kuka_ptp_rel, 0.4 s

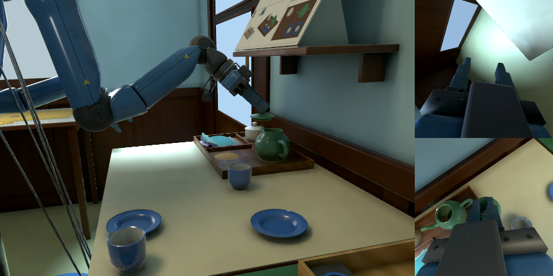R joints 12 5 116 -29 -83 34, 529 -425 953, 43 -59 -68, -80 -59 1, 15. L joints -11 -22 128 -7 -73 -79, 412 176 844, 55 0 -83, -83 0 -55, 50. Torso joints 666. Base. Camera -141 -984 1088, 63 74 -24, 76 -65 -3

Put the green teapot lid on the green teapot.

R: PTP_REL {A1 -2.88, A2 5.25, A3 -12.13, A4 7.63, A5 11.29, A6 -7.74}
R: GRIP(0.0)
